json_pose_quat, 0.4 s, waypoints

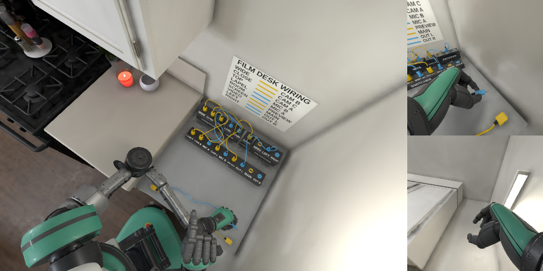R 358 57 512, 54 80 27, -12 -24 96, 16, tips 15 25 124, 15 69 125, 7 43 74, -10 40 67, -21 39 60. L 501 -66 72, 27 -45 -85, -95 -25 -17, 0, tips 16 -36 124, 17 -57 126, 6 -45 63, -10 -43 56, -22 -42 51. Base. Camera 346 77 1028, 25 27 -93, 86 -51 8
{"right": {"position": [0.358, 0.057, 0.512], "rotation": [0.219, 0.188, 0.574, 0.766], "gripper": 0.016, "thumb": [0.015, 0.025, 0.124], "index": [0.015, 0.069, 0.125], "middle": [0.007, 0.043, 0.074], "ring": [-0.010, 0.040, 0.067], "little": [-0.021, 0.039, 0.060]}, "left": {"position": [0.501, -0.066, 0.072], "rotation": [0.094, 0.747, -0.605, 0.259], "gripper": 0.000, "thumb": [0.016, -0.036, 0.124], "index": [0.017, -0.057, 0.126], "middle": [0.006, -0.045, 0.063], "ring": [-0.010, -0.043, 0.056], "little": [-0.022, -0.042, 0.051]}, "base": [0.000, 0.000, 0.000]}

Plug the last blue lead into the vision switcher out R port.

{"right": {"thumb": [0.015, 0.025, 0.125], "little": [-0.021, 0.039, 0.059]}, "left": {"position": [0.571, -0.036, 0.105], "rotation": [-0.048, 0.649, -0.736, 0.184], "thumb": [0.017, -0.052, 0.119], "index": [0.019, -0.041, 0.120]}}
